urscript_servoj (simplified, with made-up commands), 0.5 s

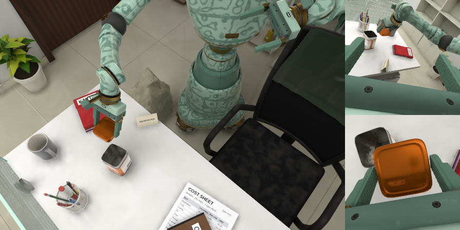R joints 42 51 -24 83 68 -100 74, 567 -504 180, 38 -25 -89, -56 -83 -1, 81. L joints 113 46 -106 129 4 -3 -75, 406 -28 441, 21 -96 -18, -95 -24 18, 110. Torso joints 349. Camera 986 -267 977, -50 0 -87, 3 100 -2
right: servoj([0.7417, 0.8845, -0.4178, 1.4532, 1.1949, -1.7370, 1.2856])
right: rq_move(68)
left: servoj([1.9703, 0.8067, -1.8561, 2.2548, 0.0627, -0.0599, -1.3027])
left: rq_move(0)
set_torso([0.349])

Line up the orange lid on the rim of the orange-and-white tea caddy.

right: servoj([0.9485, 0.6772, -0.5079, 1.0560, 1.0264, -1.5360, 1.0159])
right: rq_move(91)
left: servoj([1.9711, 0.8068, -1.8561, 2.2557, 0.0629, -0.0601, -1.3024])
